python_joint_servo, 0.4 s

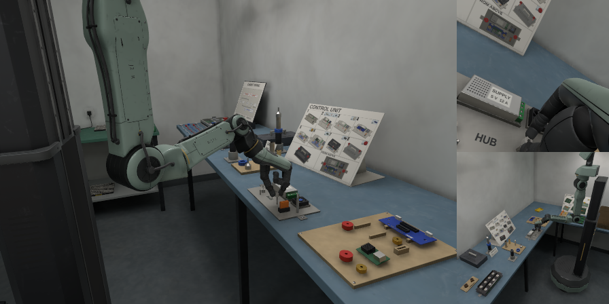R joints -35 -8 108 -29 -72 48, 482 181 853, 5 -1 -100, 98 -19 5, 0, tips 20 43 148, 22 69 150, 8 54 76, -14 51 68. Torso joints 749. Base. Camera 121 -662 1255, 22 93 -27, 97 -25 -5
arm.servo_j([-0.612, -0.134, 1.878, -0.501, -1.259, 0.839])
arm.gripper.move(0.000)
arm.move_thumb(0.020, 0.043, 0.148)
arm.move_index(0.022, 0.069, 0.150)
arm.move_middle(0.008, 0.054, 0.076)
arm.move_ring(-0.014, 0.051, 0.068)
torso.move(0.749)
base.move(0.000, 0.000, 0.000)

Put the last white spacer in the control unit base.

arm.servo_j([-0.611, -0.135, 1.851, -0.506, -1.235, 0.852])
arm.move_thumb(0.021, 0.055, 0.145)
arm.move_index(0.023, 0.057, 0.146)
